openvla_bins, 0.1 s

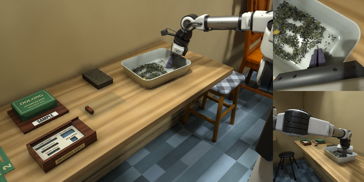R 153 -123 1198, -33 74 58, 17 -56 81, 3. Base. Camera 1375, -1 -82 -57

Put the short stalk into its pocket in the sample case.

128 125 126 128 128 128 11 128 128 128
